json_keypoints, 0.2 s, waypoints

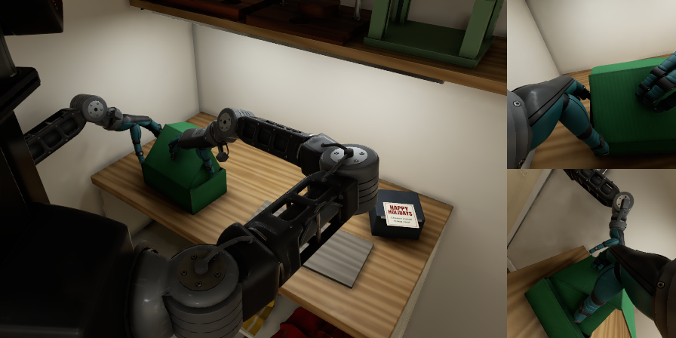R 619 -110 126, 28 15 -95, 22 95 22, 95, tips 15 -10 124, 21 97 125, 5 103 125, -12 109 121. L 708 21 111, -11 -39 -91, -92 39 -5, 96, tips 15 12 123, 21 -95 127, 4 -106 126, -12 -107 122. Base. Camera -278 -326 778, 80 4 -60, 5 -100 0
{"right": {"points": [585.0, -128.8, 239.7, 606.2, -165.0, 113.4, 631.7, -55.5, 138.9], "thumb": [15.0, -10.2, 123.7], "index": [21.1, 97.3, 125.2], "middle": [4.5, 102.9, 125.3], "ring": [-12.4, 108.7, 121.2]}, "left": {"points": [721.4, 67.9, 220.2, 654.6, 43.2, 107.6, 761.3, -1.7, 113.9], "thumb": [14.9, 11.8, 122.9], "index": [21.1, -94.5, 127.0], "middle": [4.0, -106.1, 125.6], "ring": [-12.0, -106.7, 121.7]}, "base": [0.0, 0.0, 0.000]}

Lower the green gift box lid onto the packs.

{"right": {"points": [586.5, -125.5, 240.9, 604.8, -164.9, 115.9, 631.0, -58.4, 135.9], "thumb": [14.7, -7.9, 124.5], "middle": [4.4, 100.0, 125.8], "ring": [-12.5, 106.0, 121.9]}, "left": {"points": [734.5, 44.0, 249.8, 667.7, 28.2, 135.6, 773.6, -18.9, 139.0], "thumb": [14.9, 11.9, 122.8], "index": [21.1, -96.5, 126.0], "middle": [4.1, -106.4, 125.8], "ring": [-12.1, -107.3, 121.9]}}
